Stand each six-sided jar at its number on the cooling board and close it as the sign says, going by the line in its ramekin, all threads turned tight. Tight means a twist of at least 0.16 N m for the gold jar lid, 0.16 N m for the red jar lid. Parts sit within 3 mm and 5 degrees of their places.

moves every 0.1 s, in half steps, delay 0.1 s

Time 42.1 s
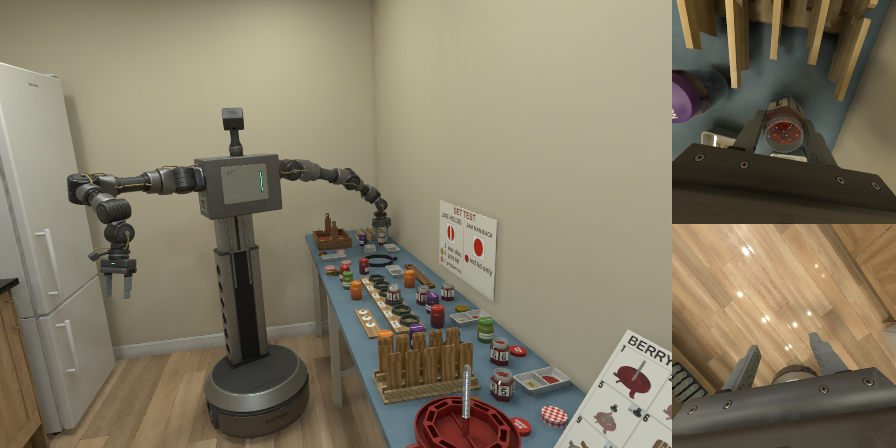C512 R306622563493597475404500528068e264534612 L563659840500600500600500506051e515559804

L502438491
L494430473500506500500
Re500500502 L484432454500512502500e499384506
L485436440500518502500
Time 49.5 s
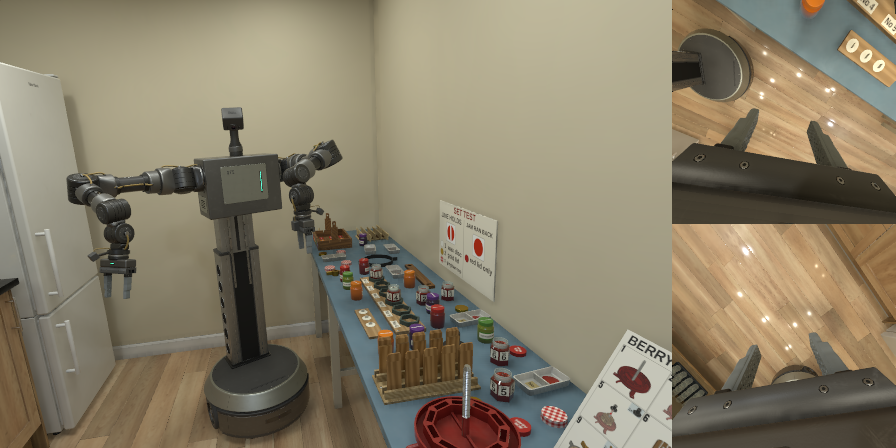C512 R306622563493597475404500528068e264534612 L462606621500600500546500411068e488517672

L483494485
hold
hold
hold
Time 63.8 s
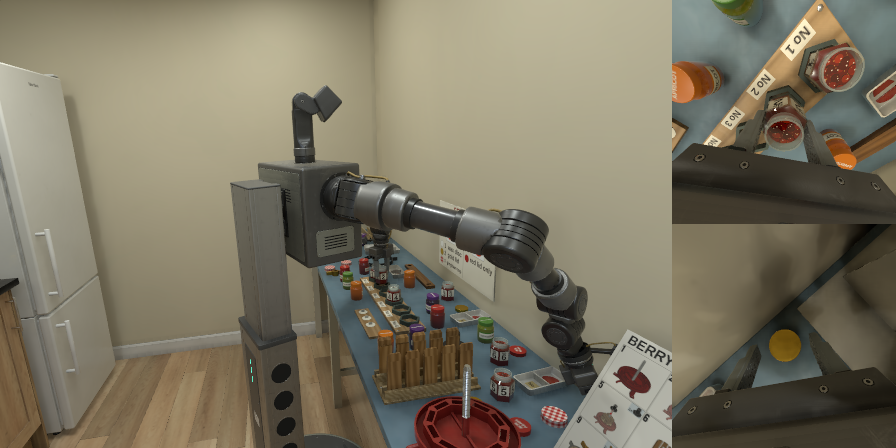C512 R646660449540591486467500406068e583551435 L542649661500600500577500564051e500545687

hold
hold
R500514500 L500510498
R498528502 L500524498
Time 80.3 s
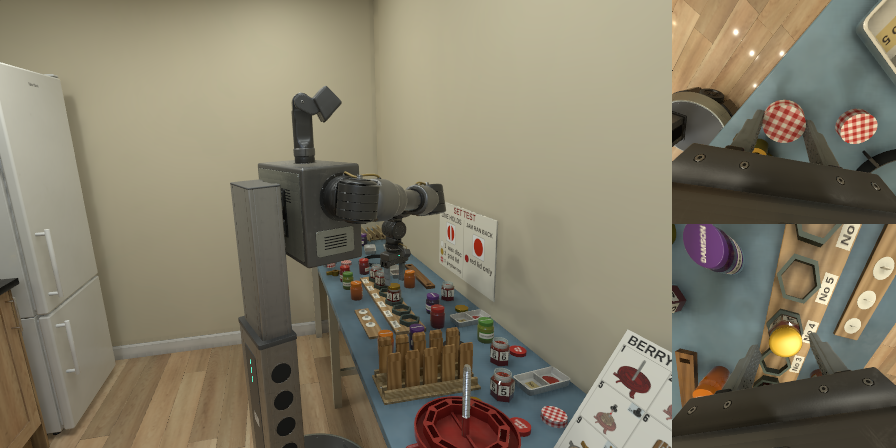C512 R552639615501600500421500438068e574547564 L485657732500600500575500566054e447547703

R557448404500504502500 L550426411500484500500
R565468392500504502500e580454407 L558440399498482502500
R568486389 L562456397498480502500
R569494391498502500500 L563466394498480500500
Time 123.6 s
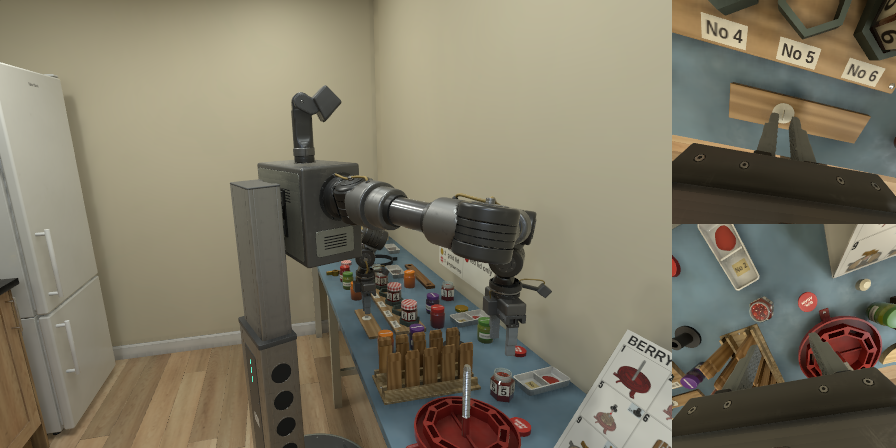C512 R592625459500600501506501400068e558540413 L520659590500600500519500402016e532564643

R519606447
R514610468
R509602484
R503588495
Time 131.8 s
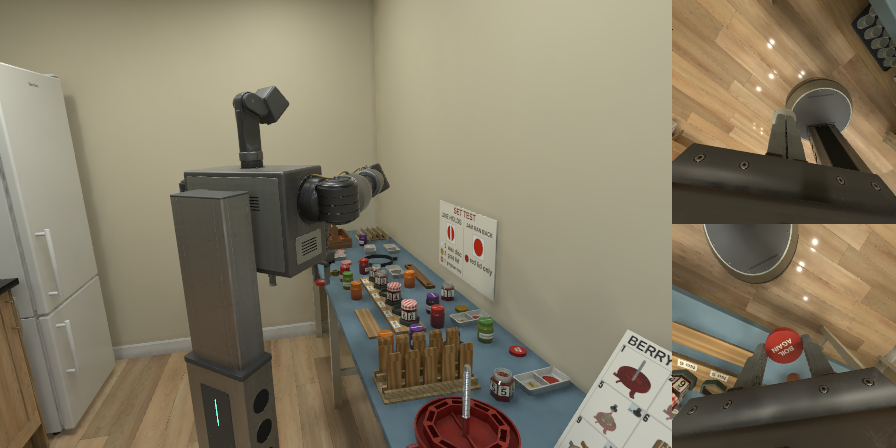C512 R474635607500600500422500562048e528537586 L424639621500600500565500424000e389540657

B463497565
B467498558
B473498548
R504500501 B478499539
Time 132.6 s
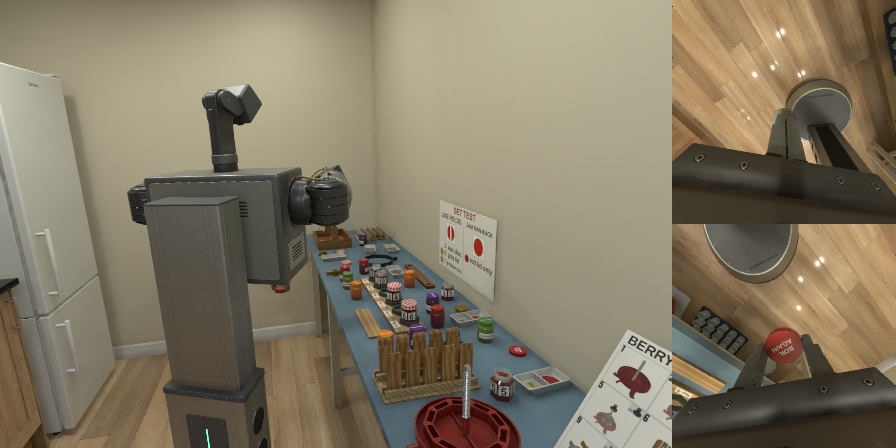C512 R440635594500600500408500540048e494537588 L388639595500600500582500443000e340540616

B513499501
B522499502
B531500504
B539500505
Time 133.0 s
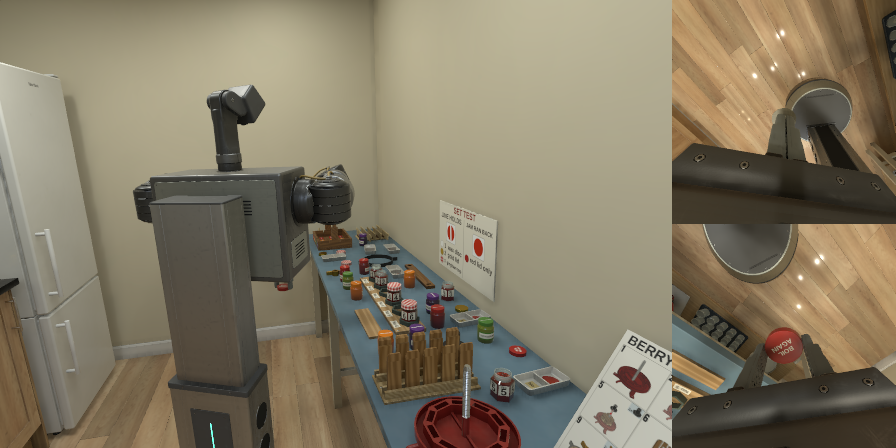C512 R443635602500600501409500541048e497537596 L391639603500600500582500443000e343540625

B546500504
R500502502 L500500502 B553500502
B558500503
B564500502
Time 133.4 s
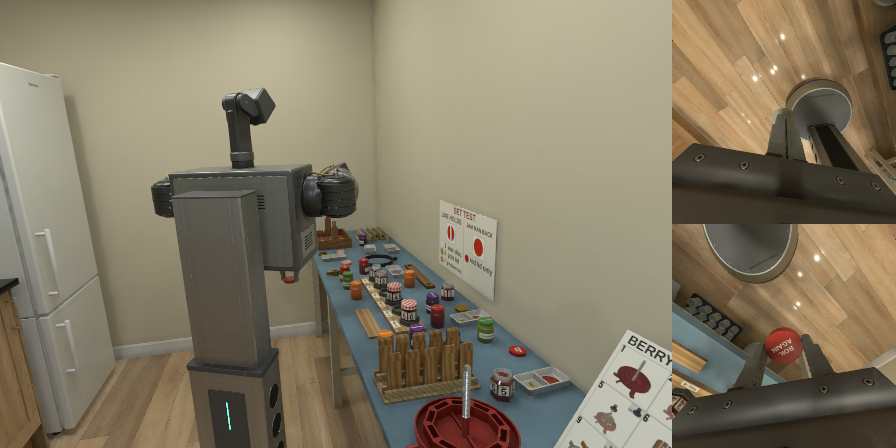C512 R447635620500600501409500541048e500537611 L395639621500600500582500443000e346540639

B566500502
B570500502
B571500502
B570500502
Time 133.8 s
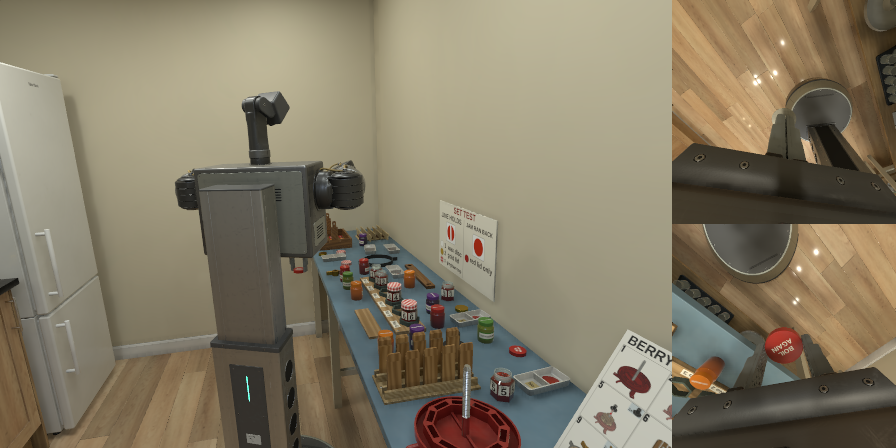C512 R454635649500600500409500540048e507537639 L402639649500600500582500443000e353540667

B569500501
B568500501
B564500501
B559501502
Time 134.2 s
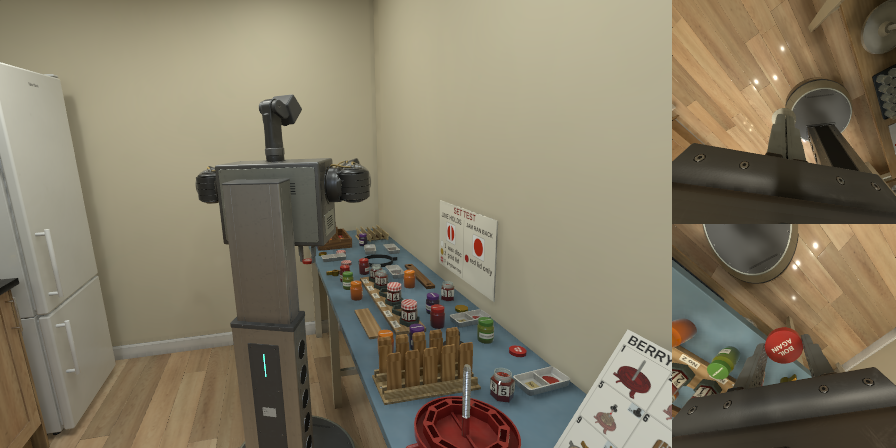C512 R461635677500600500409500540048e514537668 L409639678500600500583500444000e360540696

B554501501
B547500500
B540500498
B532500500
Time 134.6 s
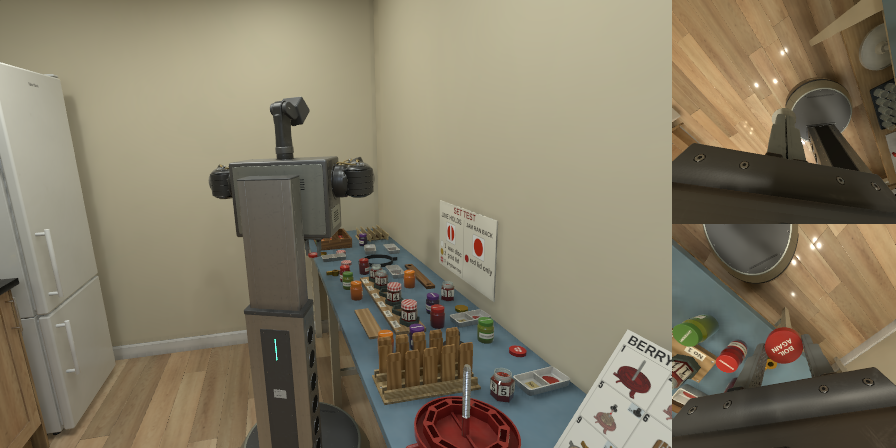C512 R466635699500600500408500540048e519537691 L414640700500600500583500444000e365540718

B524500501
B514500500
hold
B501500493
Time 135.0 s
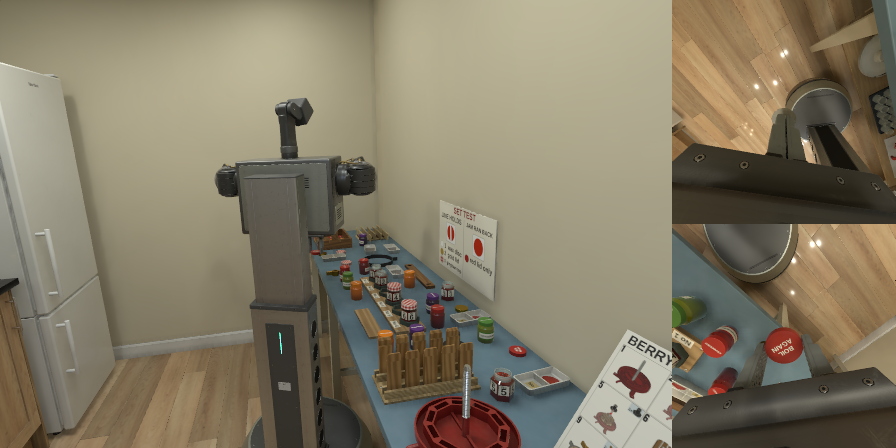C512 R468635708500600500408500540048e521537702 L416640708500600500583500444000e367540728

B500500482
B500500470
L507500503 B499500460
L505500503 B500500450
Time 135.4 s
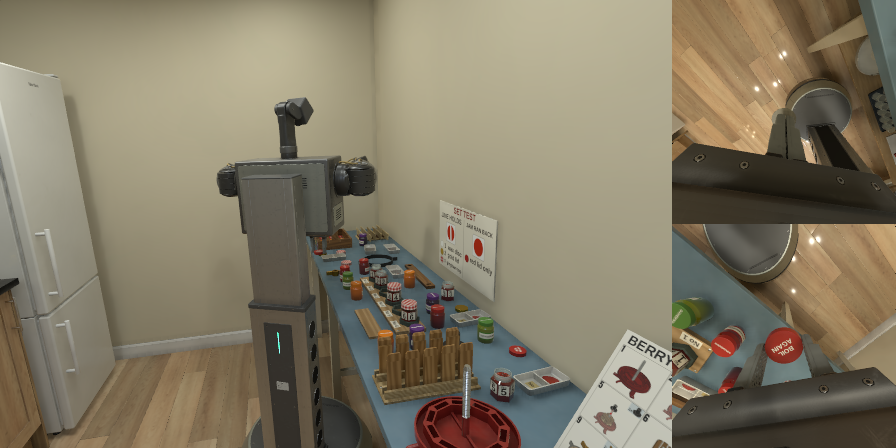C512 R474635706500600500411500545048e525537699 L421639710500600500579500439000e373540732

B500500442
R502498498 L502498498 B500500436
B500500429
L502500500 B500500424
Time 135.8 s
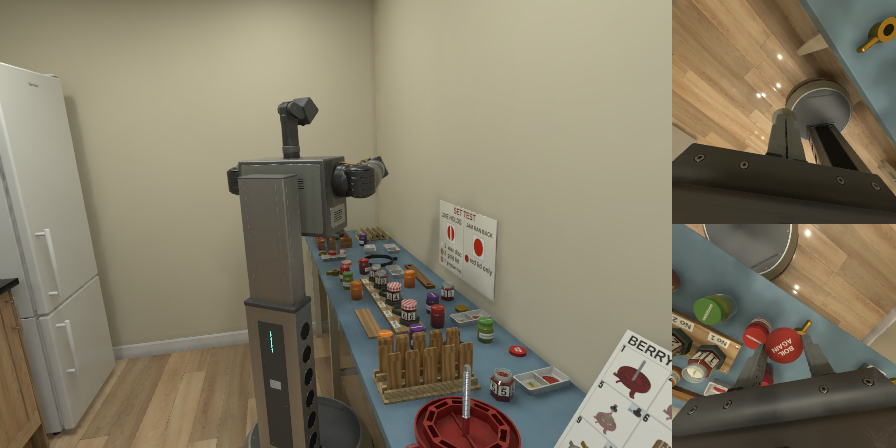C512 R491635701500600500420500560048e540537685 L441639713500600500568500426000e395540743

R504500499 B500500422
B500500420
B500500419
B499500420
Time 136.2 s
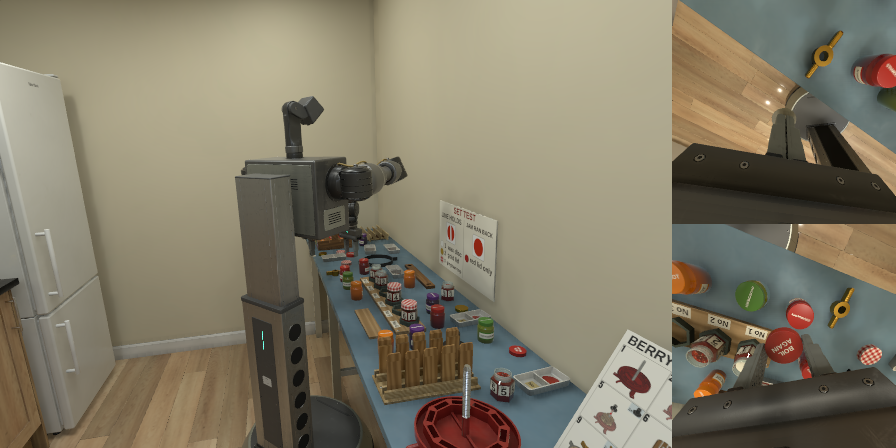C512 R513635689500600500436500577048e556537663 L467639713500600500549500413000e428540753

B499500423
B500500428
B500500435
B500500441
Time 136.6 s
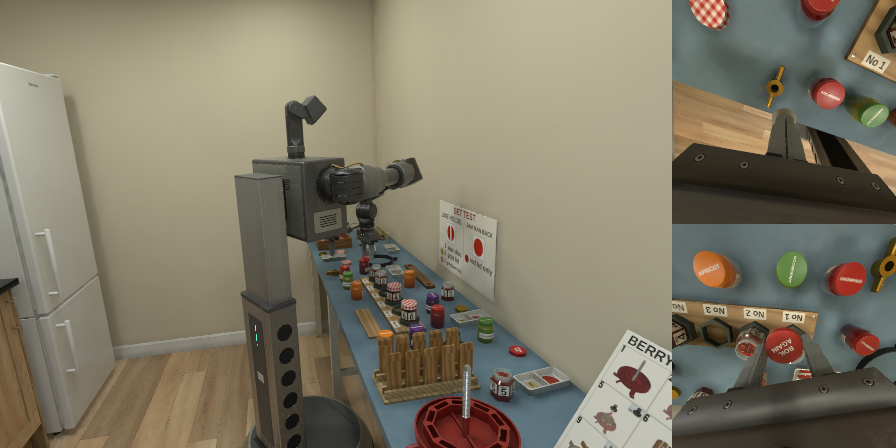C512 R530635673500600501455500589048e567537638 L490639707500600500528500404000e463540754

R498500500 B500500450
B500500459
R498500500 L498500500 B500500470
R498500502 B500500481
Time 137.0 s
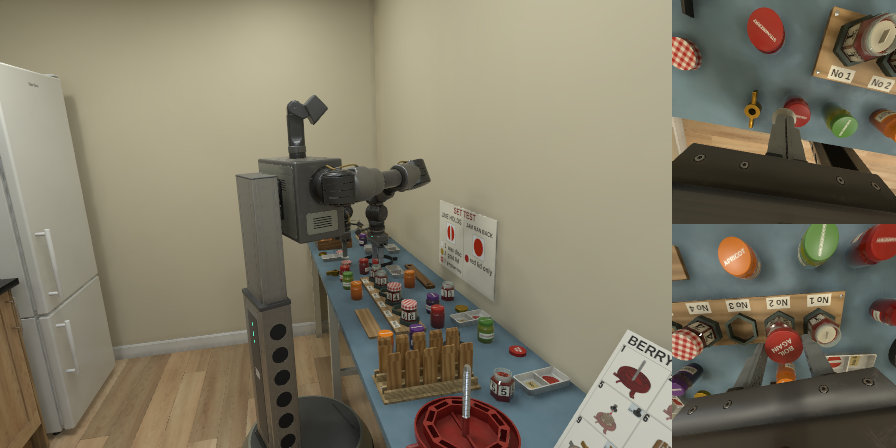C512 R539635662500600500468500595048e570537620 L504639701500600500514500401000e486540751

B500500491
R497500503 L497500503
hold
hold
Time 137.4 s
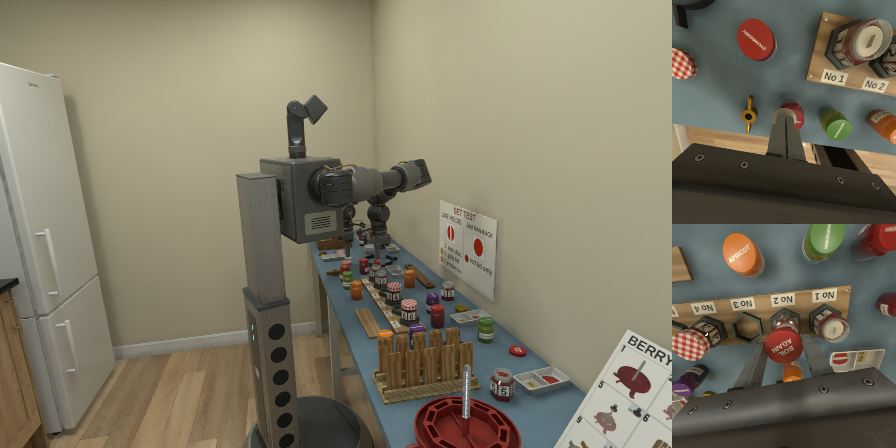C512 R540635660500600500470500596048e571537616 L506639700500600500512500401000e491540750

hold
hold
R509520502500494500500
R515540505500490500500
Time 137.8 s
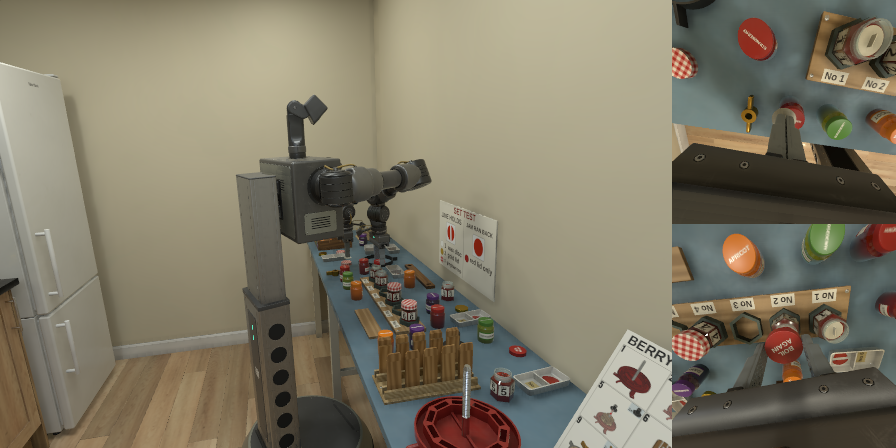C512 R540635660500600500470500595048e571537616 L506639700500600500512500401000e490540750

R513542503500492500500
R506530501
R500516500
hold
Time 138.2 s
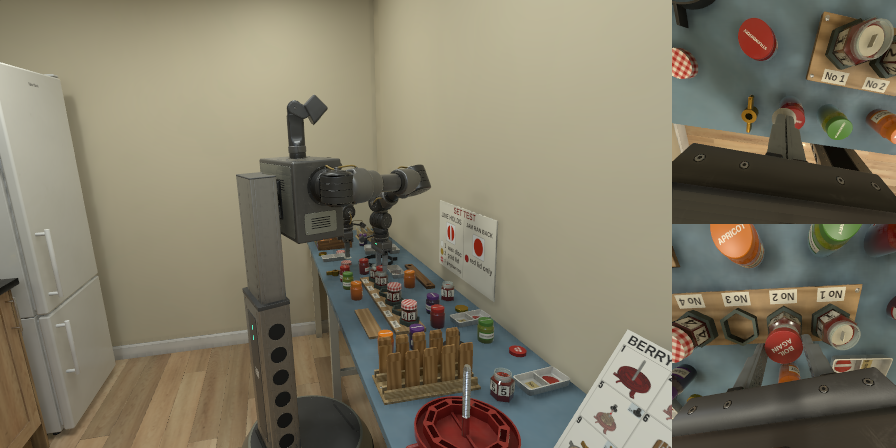C512 R542643661500600500465500594048e570542616 L506639700500600500512500401000e490540750

hold
R498508500
R496516501
R496518501
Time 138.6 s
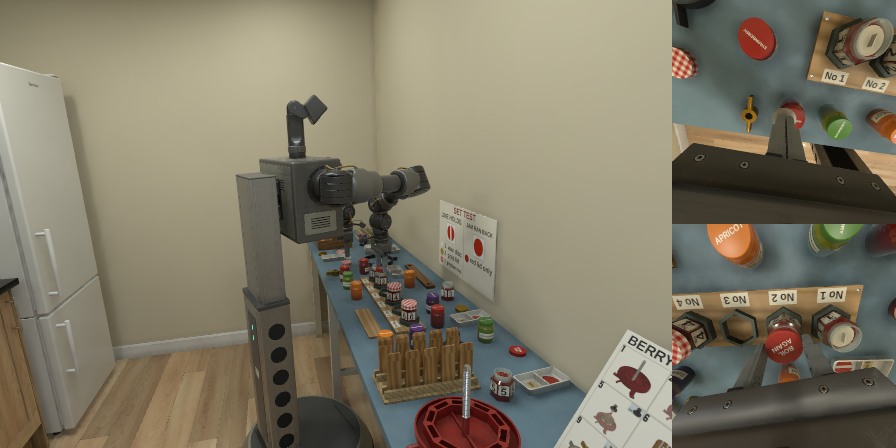C512 R542645661500600500465500594048e570543617 L506639700500600500512500401000e490540750

R498512500
hold
R498504498498504502500
R498504498498530502500
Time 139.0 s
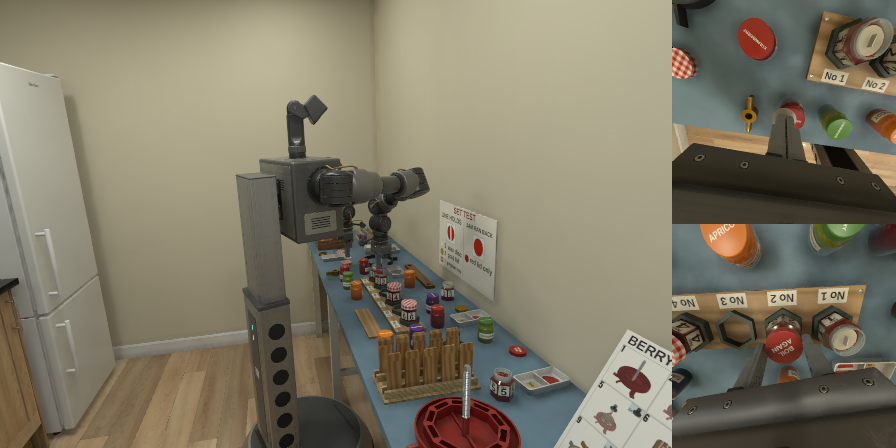C512 R542646661501600500466500594048e569545617 L506639700500600500512500401000e490540750

R498504500500560500500
R500504500500584500500
R500504500500598500500
R500504500500606500500
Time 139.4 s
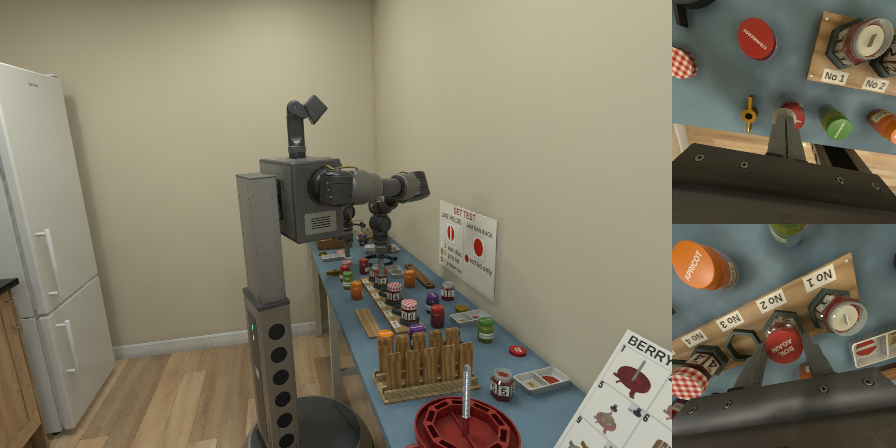C512 R542646661500600500512500599048e570548616 L506639700500600500512500401000e490540750

R500504500500608500500
R500504500500606500500e501518494
R500504498500608500500e500510498
R500504500500606500500e500500500
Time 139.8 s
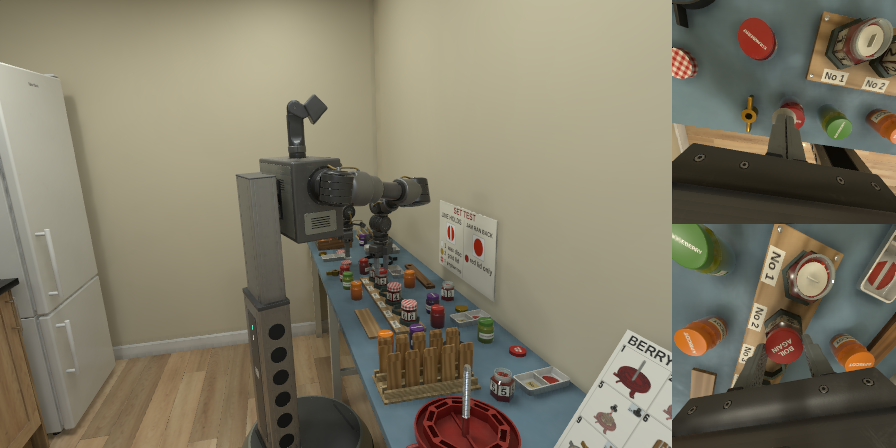C512 R542646661500600500578500563048e571553614 L506639700500600500512500401000e490540750

R500504500500606500500e500502500
R500504500500606500500e498500502
R500504498500606500500e500502500
R498504498500606500500e500510498
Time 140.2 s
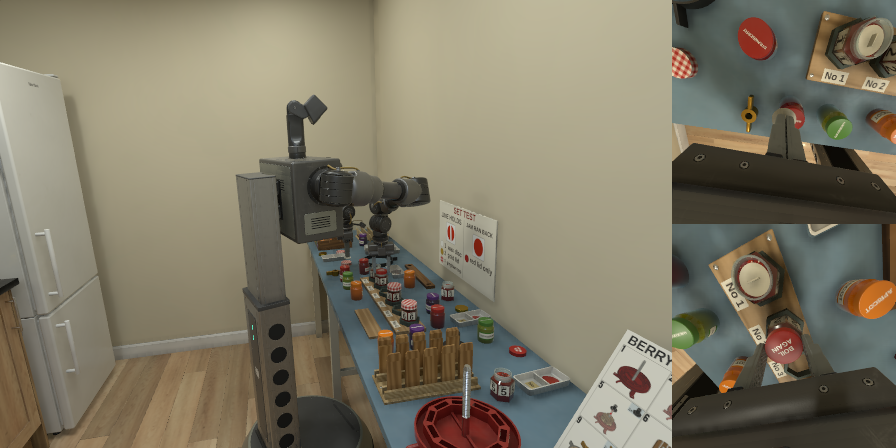C512 R542647661500600500600500491048e571553614 L506639700500600500512500401000e490540750

R498504500500608500500e500506498
R498504500500608500500e498504500
R498504500500608500500e498498502
R498504500500606500500
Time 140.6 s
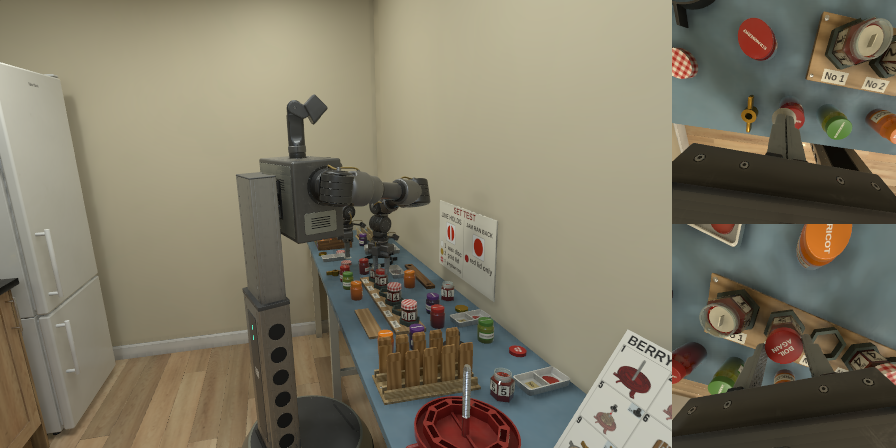C512 R542647661500600500556500417048e570553614 L506639700500600500512500401000e490540750

R498504500500606500500e500500500
R500504500500606502500
R498504500500608502500e498498502
R498504500500608500500
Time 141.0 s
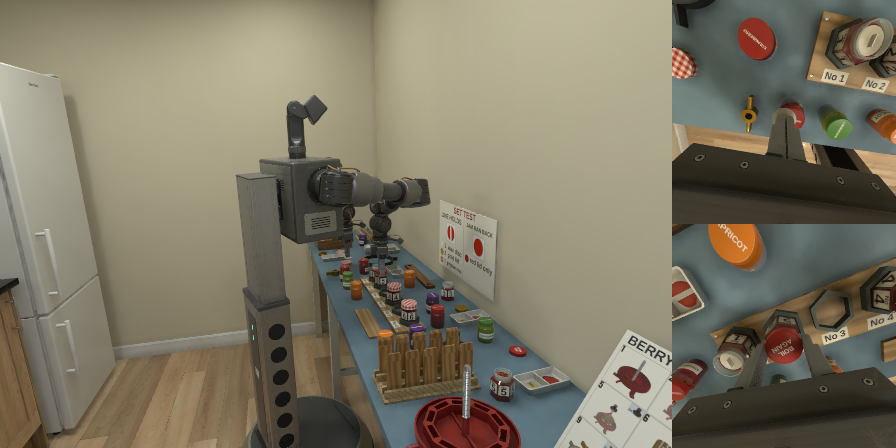C512 R542647661500600500482500402048e571553614 L506639700500600500512500401000e490540750

R498504500500606500500e498500502
R498504500500606500500e500502500
R498504500500606500500e498500502
R498504500500606500500e500504498
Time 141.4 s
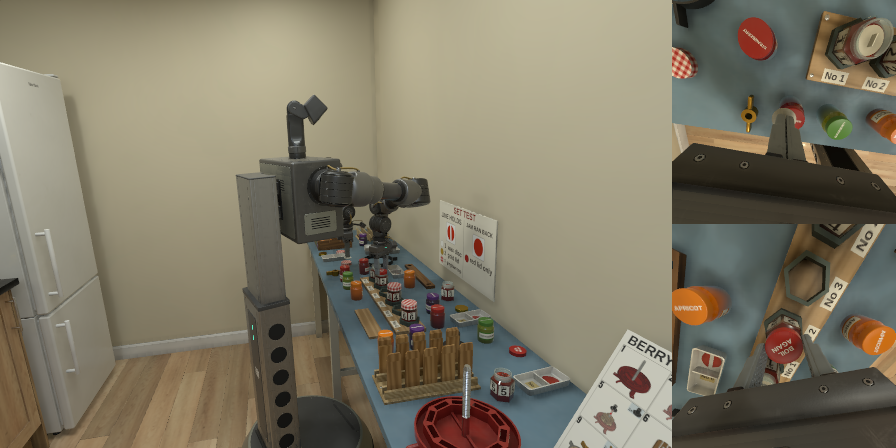C512 R542647661500600500424500435048e571553614 L506639700500600500512500401000e490540750

R498504500500606502500e500500500
R500504500500606502500e500502500
R498504500500606500500
R498504500500606500500e500510498
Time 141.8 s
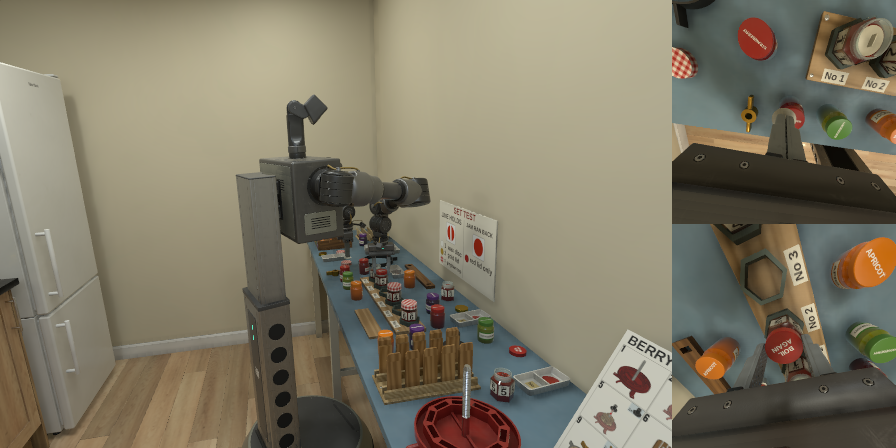C512 R542647661500600500400500505048e571553614 L506639700500600500512500401000e490540750

R500504500500596502500e500502500
R500504500500560502500
R498504500500524500500
hold
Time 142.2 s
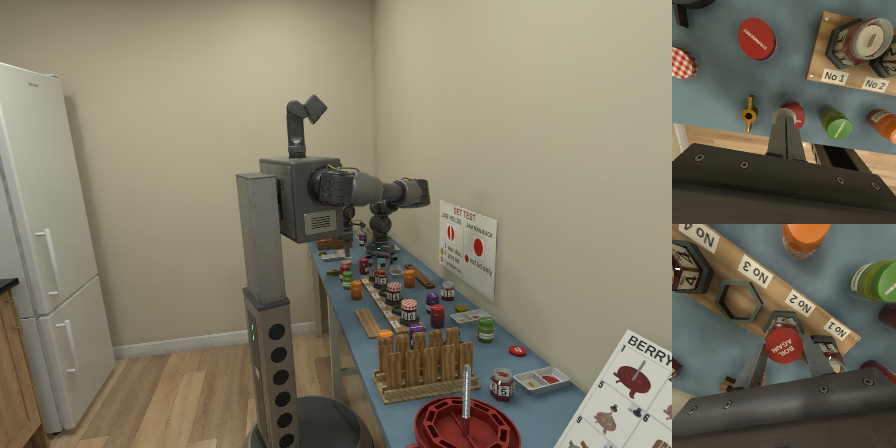C512 R542647661500600500418500557048e571554614 L506639700500600500512500401000e490540750

hold
R500504500500500500510
hold
hold
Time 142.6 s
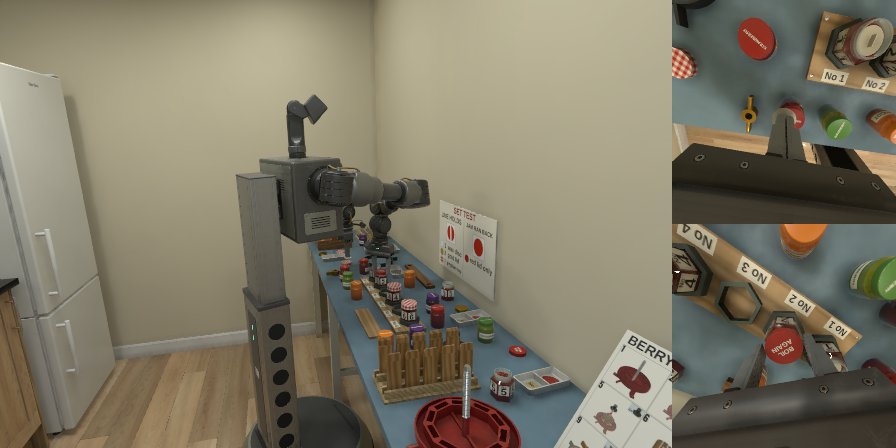C512 R542648661500600500418500558058e570555614 L506639700500600500512500401000e490540750

hold
R500498500500494502500
R500496498500464502500
R500494500500430500500
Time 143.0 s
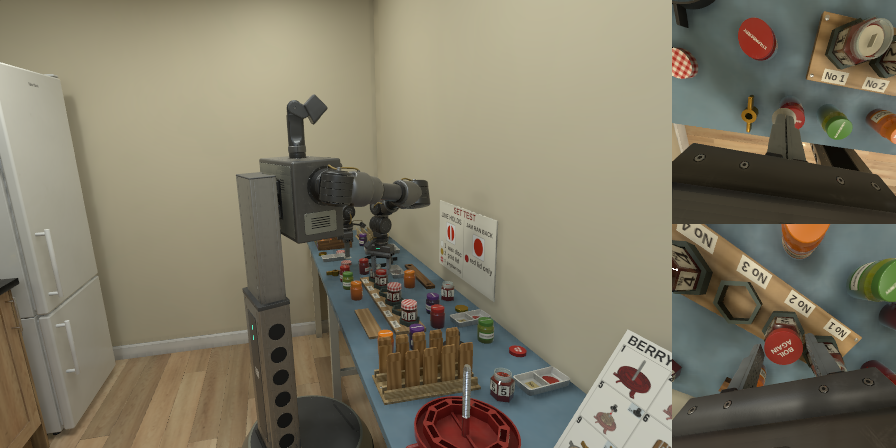C512 R542648661499600500416499554058e571555614 L506639700500600500512500401000e490540750

R500496500500404500500e497468513
R500498500500396500500
R500498500500402500500
R500498498500414500500
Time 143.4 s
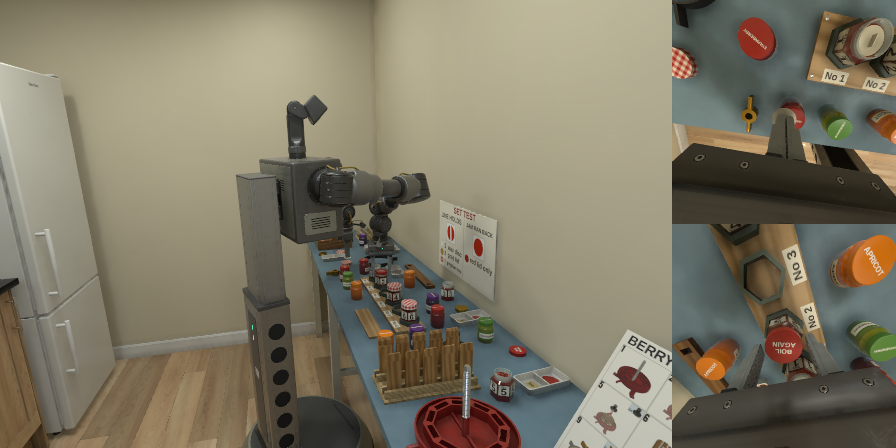C512 R542647661500600500401500488058e570549615 L506639700500600500512500401000e490540750

R500500498500446500500
hold
hold
hold
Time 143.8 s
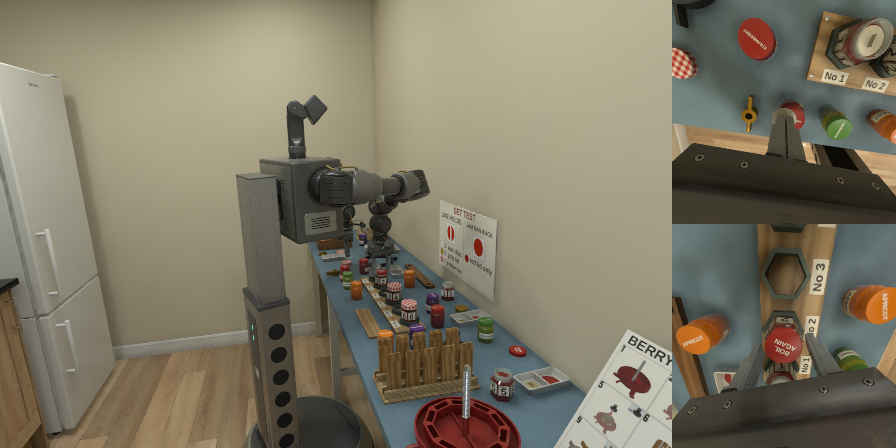C512 R542647661500600500410500457058e570547617 L506639700500600500512500401000e490540750

R500500500500500500478
hold
hold
hold
hold
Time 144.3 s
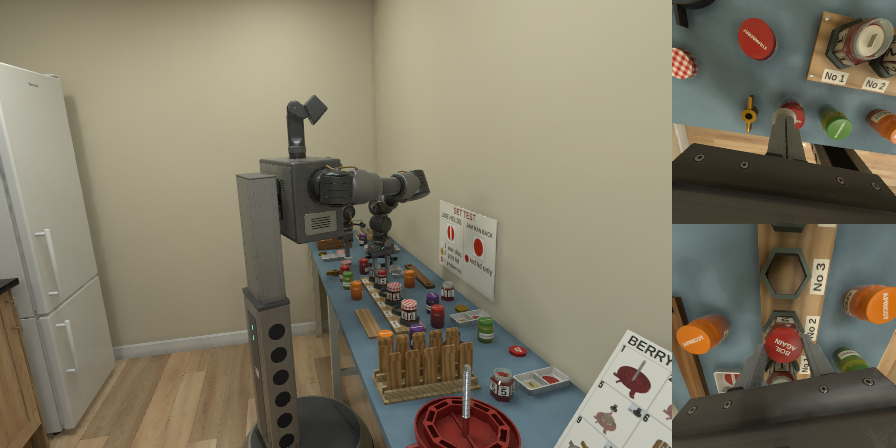C512 R542647661500600500410500457048e570547617 L506639700500600500512500401000e490540750

hold
R500502500500518500500
R500504500500546500500e501514496
R500506500500574500500
R500506500500596500500e503524493
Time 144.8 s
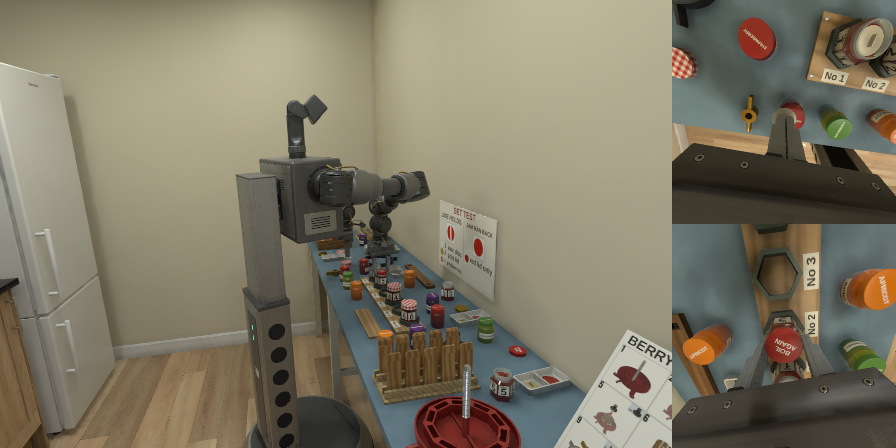C512 R542647661500600500401500486048e570549616 L506639700500600500512500401000e490540750

R500506500500604500500
R498506500500606500500
R498506500500584500500
R498506498500546500500
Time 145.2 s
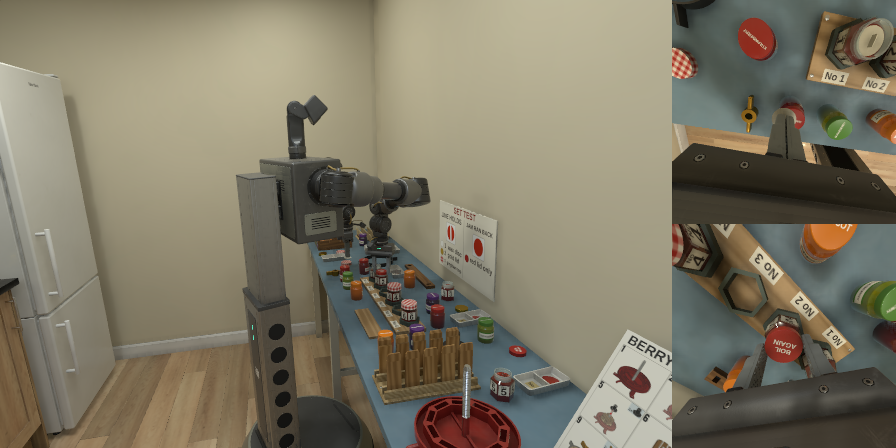C512 R542647661500600500412500547050e570553614 L506640700500600500512500401000e490540750

hold
hold
hold
R498504500500506502520
hold
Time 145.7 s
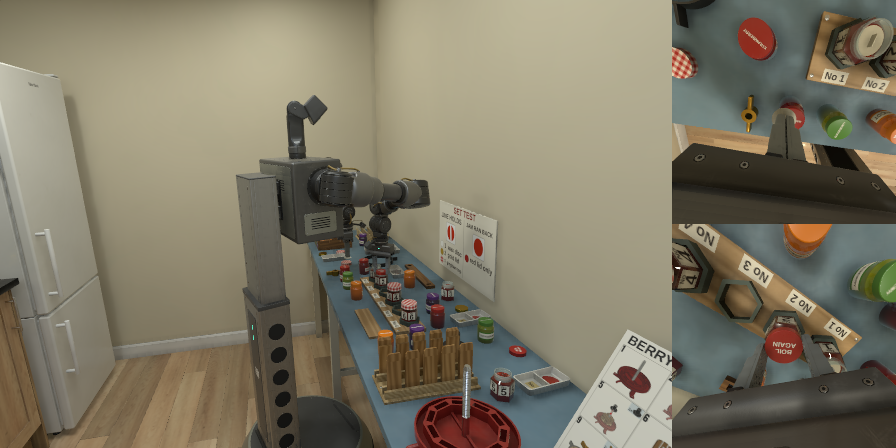C512 R542647661501600500417500555048e571555614 L506639700500600500512500401000e490540750

hold
hold
hold
hold
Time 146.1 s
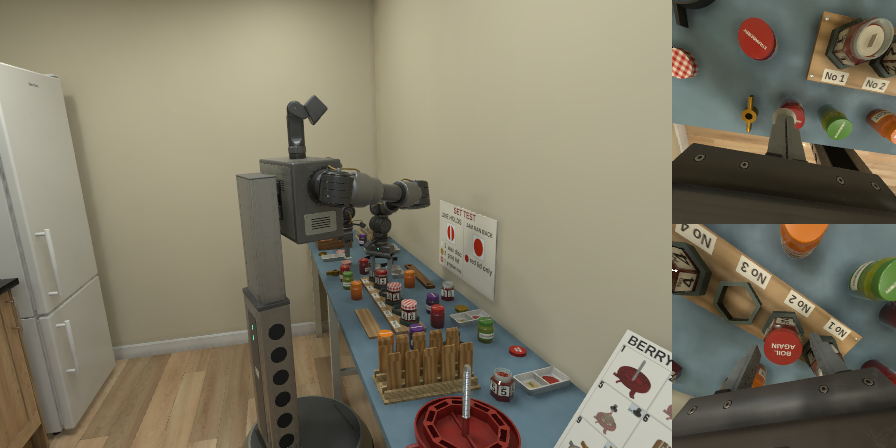C512 R542648661500600500418500557068e571555613 L506639700500600500512500401000e490540750

R502484498500500500500
R505456497500496500500e508460500
R528436486498484500500e520422489
R563430468496464501500e534410468
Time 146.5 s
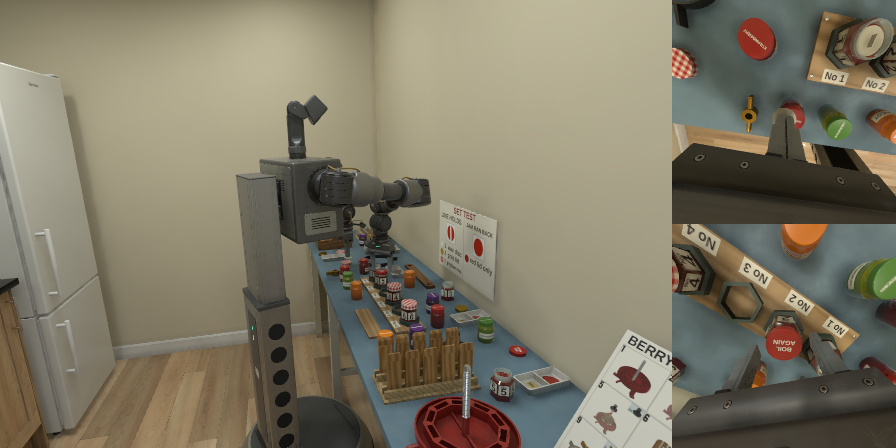C512 R542644661500600500418500557068e572552613 L506639700500600500512500401000e490540750

R592442453495446503500
R611464445493434504500
R618486442492430502500
R620500441494428501500
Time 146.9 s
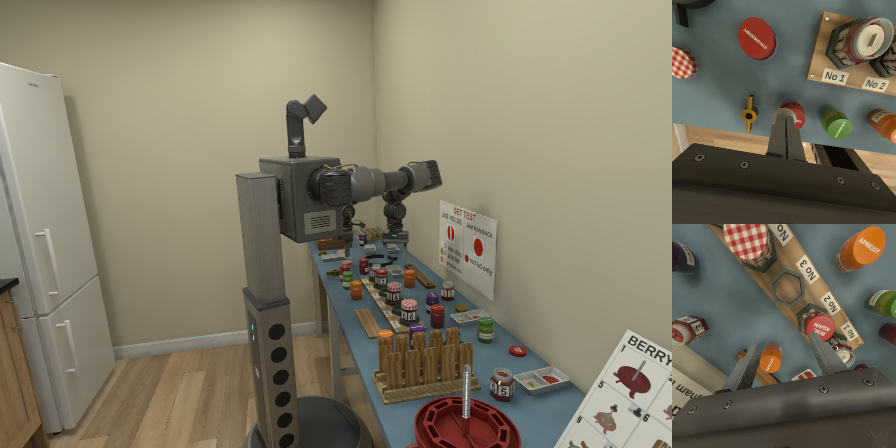C512 R560632652499600497403500524068e579536604 L506639700500600500512500401000e490540750

R620508441494428499500
R618514442493428497500
R615520445493432497500
R607528448493436497500
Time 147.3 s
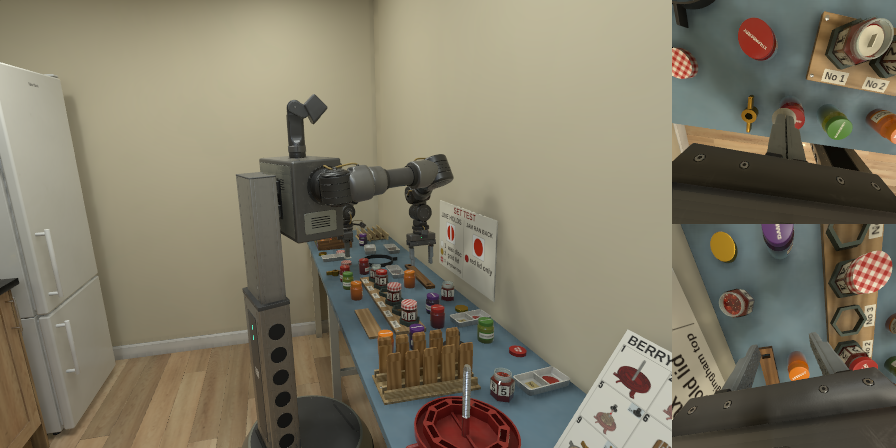C512 R588634638503600492406500466068e585532591 L506639700500600500512500401000e490540750

R591536458495446497500
R565544470497460497500e507532486
R539544481499476496500e506540490
R514536491500490498500e503538493
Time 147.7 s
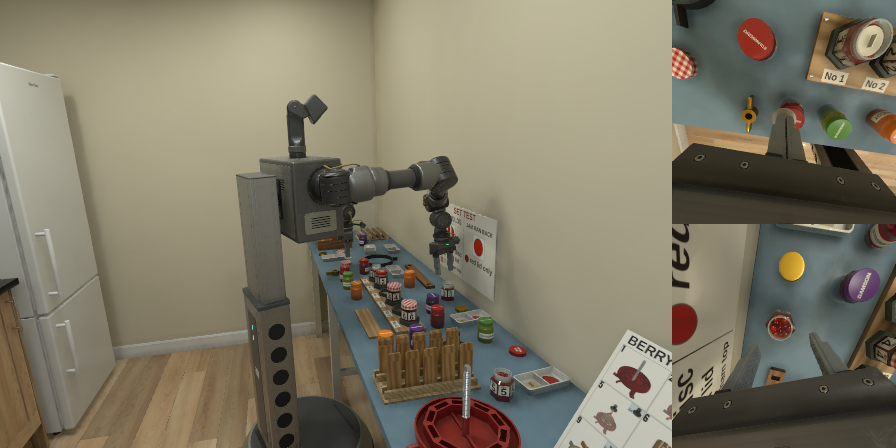C512 R604641630507599490422499438068e586536589 L506640700500600500512500401000e490540750

R504522499e500524500
R498512500e500516500
R498502502
hold
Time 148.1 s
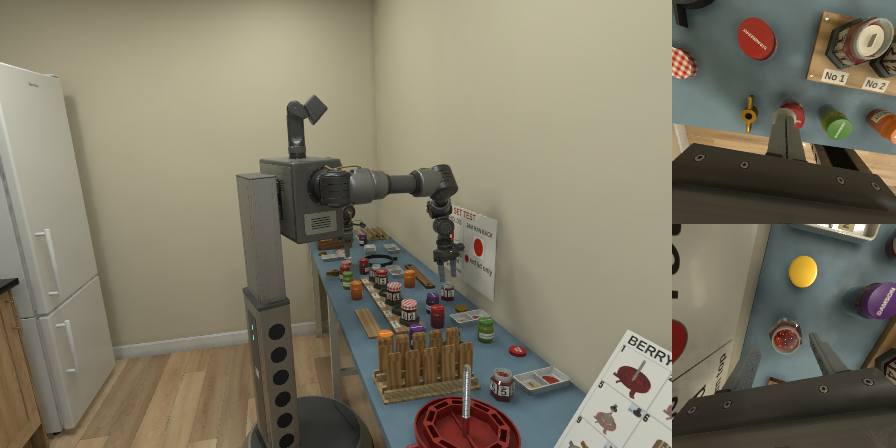C512 R607646629508599490425500434068e587541588 L506639700500600500512500401000e490540750

hold
hold
R498520498500498500500
R495538497500496500500
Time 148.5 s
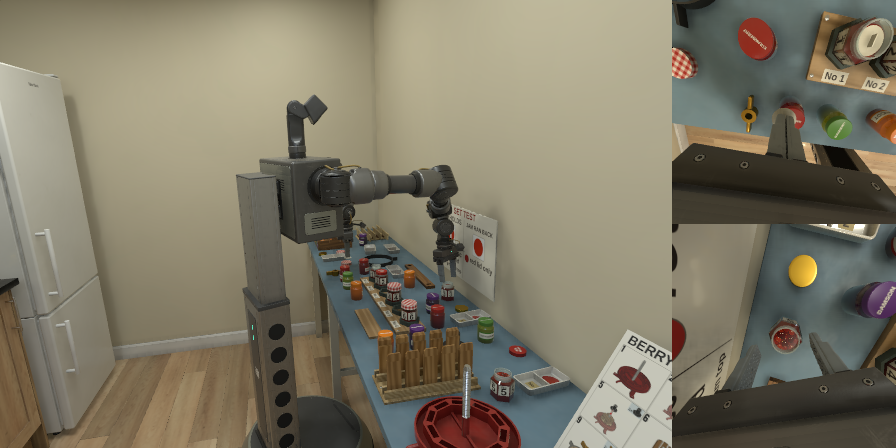C512 R606647629508599490425500434068e587543588 L506639700500600500512500401000e490540750

R495548497
R500546498
R500538500
R500526500
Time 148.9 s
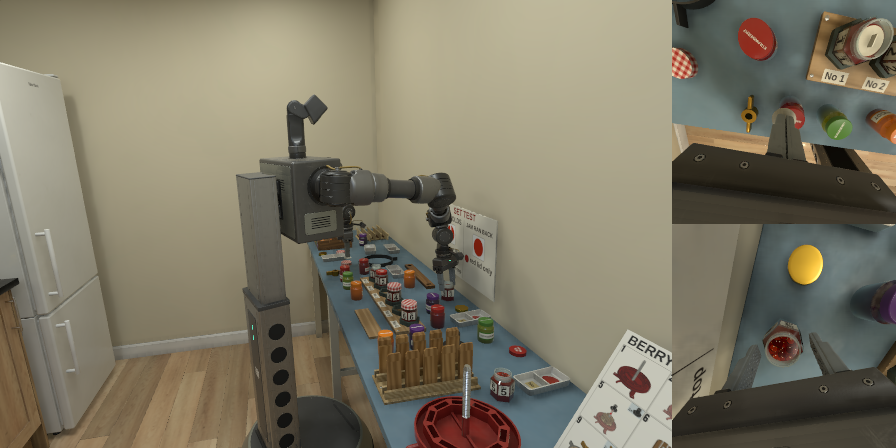C512 R606657629508599490426500433068e585550590 L506639700500600500512500401000e490540750

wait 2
R500500500
hold
R500500500500500500472
hold
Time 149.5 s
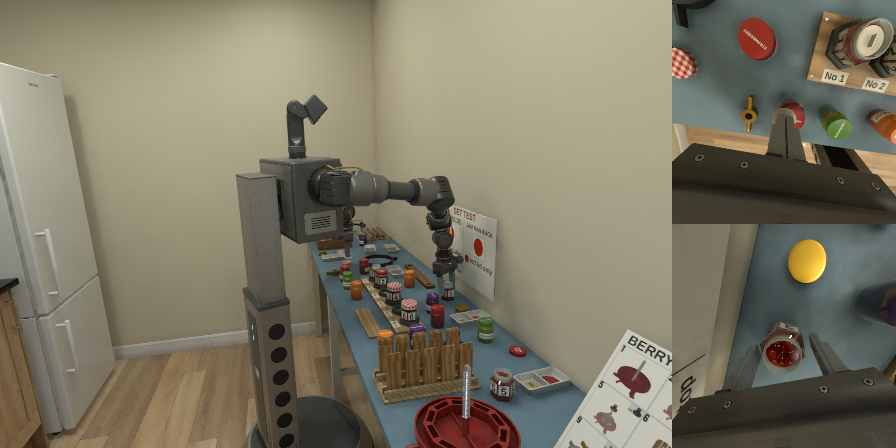C512 R606659629508599490426500433068e585551590 L506639700500600500512500401000e490540750

hold
hold
hold
hold
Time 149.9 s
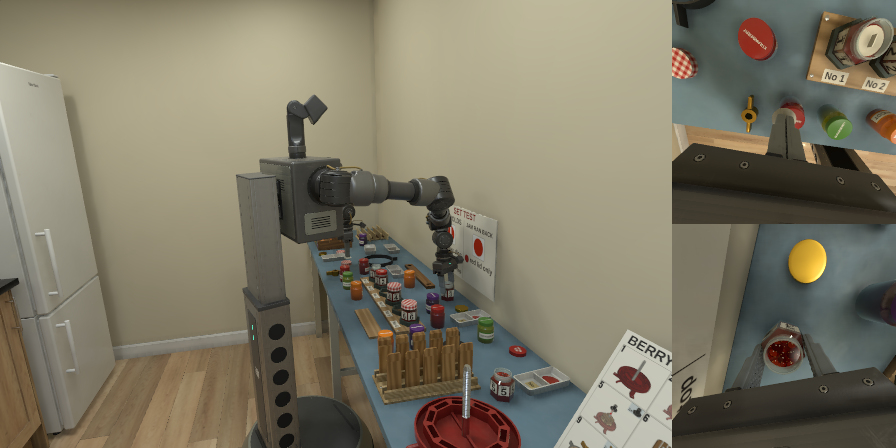C512 R606659629508599490426500433052e585551590 L506639700500600500512500401000e490540750

R500496500
R496474501
R488448501
R462426506
R435418510e509436492
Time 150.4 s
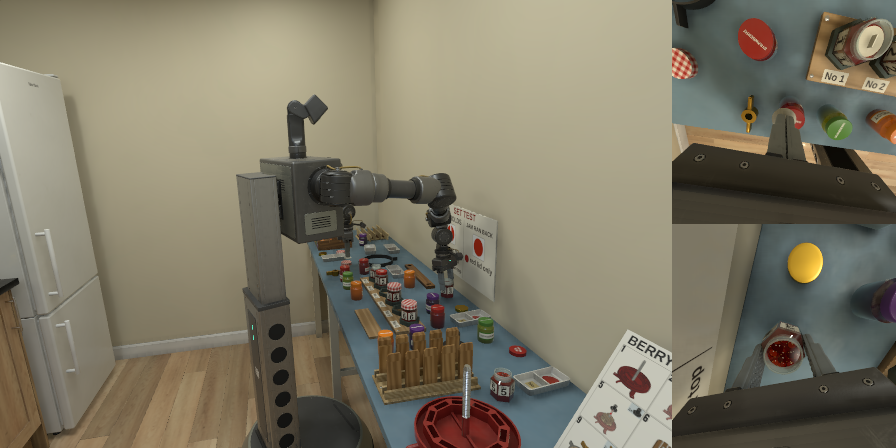C512 R605654629509599491426500433051e586547589 L506640700500600500512500401000e490540750

R409430516500502500500e501442504
R393450517
R385468519498502500500
R381480519
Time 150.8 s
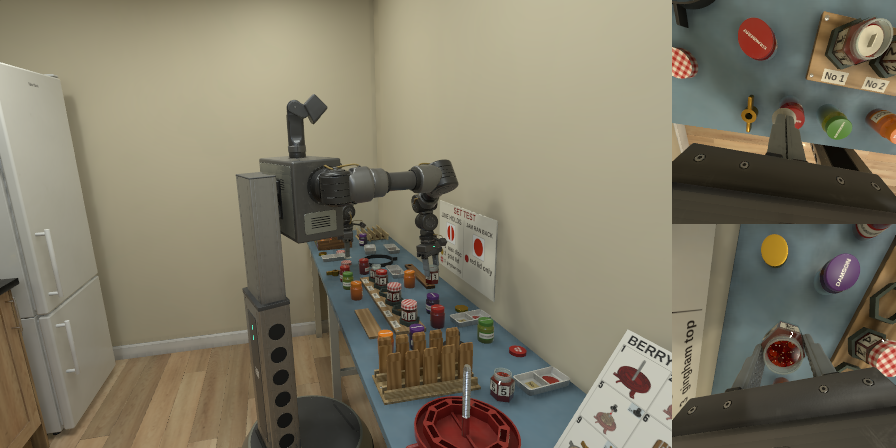C512 R588640632509599491425501434051e587536589 L506639700500600500512500401000e490540750

R381490519498504502500
R381502519
R389516518500502500500e468522560
R401528515500502500500e466530559
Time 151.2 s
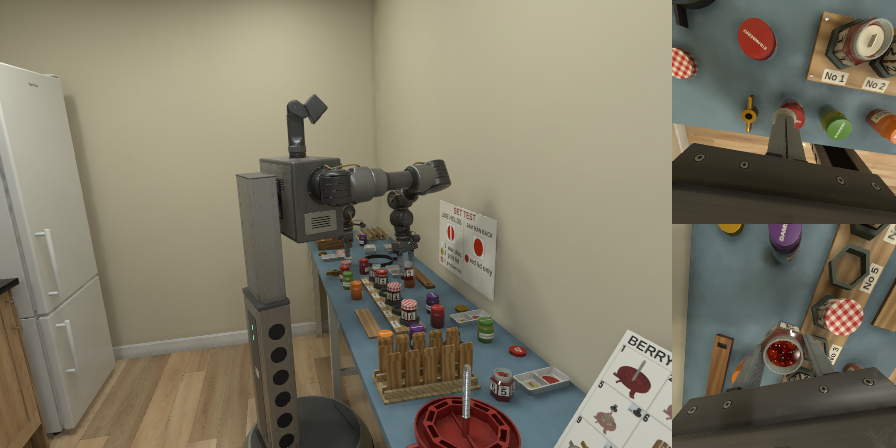C512 R563637636508599490424500435051e582537598 L506639700500600500512500401000e490540750

R427538512e469534548
R457544507e478540529
R480538502
R494526499
